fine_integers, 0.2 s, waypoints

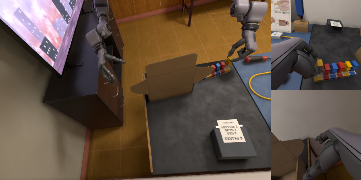R 406 -228 185, 40 75 -53, 89 -46 3, 96, tips 15 -12 123, 26 105 124, 5 106 125, -16 106 122, -40 102 103. L 377 350 88, 13 -60 -79, -94 -33 9, 6, tips 15 -31 124, 22 -60 125, 5 -45 63, -12 -43 56, -28 -40 51. Base. Camera 870 -55 700, -53 -15 -83, 5 98 -20
40610,-22807,18454,-20332,-12571,-11502,9600,1504,-1205,12306,2592,10545,12443,500,10636,12531,-1610,10621,12173,-3973,10204,10317,37692,34967,8842,21529,-14832,6565,581,1522,-3141,12383,2158,-5975,12504,500,-4469,6275,-1183,-4338,5553,-2768,-3987,5104,0,0,0

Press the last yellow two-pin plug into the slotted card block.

40641,-22816,18469,-20336,-12570,-11508,9600,1499,-1201,12307,2592,10539,12445,500,10631,12533,-1610,10615,12175,-3972,10200,10320,37485,34833,8376,21594,-13949,6535,0,1804,-4554,11979,2058,-4580,12006,500,-4471,6267,-1163,-4346,5552,-2747,-3995,5097,-6,5,0
